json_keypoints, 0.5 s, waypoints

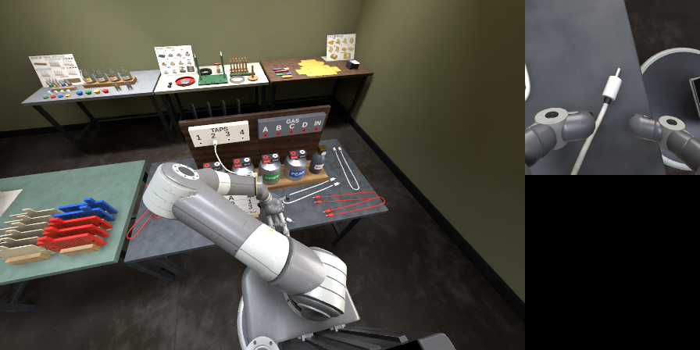R 408 -44 818, -16 -48 -87, -97 25 4, 30, tips 0 -28 158, 30 125 157, 0 25 160, -30 125 157. Base. Camera 15 142 1668, 62 -12 -77, -19 -98 0
{"arm": {"points": [427.0, 13.4, 921.8, 432.3, -49.8, 816.9, 384.3, -37.5, 818.9], "thumb": [0.0, -27.8, 157.7], "index": [30.3, 124.6, 157.1], "middle": [0.0, 25.1, 160.3], "ring": [-30.3, 124.7, 156.7]}, "base": [0.0, 0.0, 0.000]}

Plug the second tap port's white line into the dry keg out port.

{"arm": {"points": [418.7, -22.1, 872.1, 424.0, -85.3, 767.3, 376.2, -72.8, 769.0], "thumb": [0.0, -27.3, 158.0], "index": [30.3, 124.2, 157.5], "middle": [0.0, 25.0, 160.3], "ring": [-30.3, 124.5, 156.9]}, "base": [0.1, 0.0, 0.000]}
